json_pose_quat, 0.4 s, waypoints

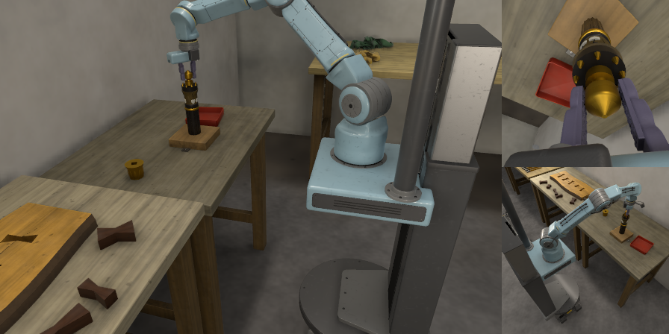R 654 -146 1033, 0 0 -100, 65 76 0, 30. Base. Camera 68 1087 1419, 26 -83 -49, -96 -28 -3
{"arm": {"position": [0.654, -0.146, 1.033], "rotation": [0.002, -0.344, -0.939, 0.000], "gripper": 0.030}, "base": [0.000, 0.000, 0.000]}

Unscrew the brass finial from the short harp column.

{"arm": {"position": [0.653, -0.147, 1.034], "rotation": [0.001, -0.369, -0.929, 0.000], "gripper": 0.040}}
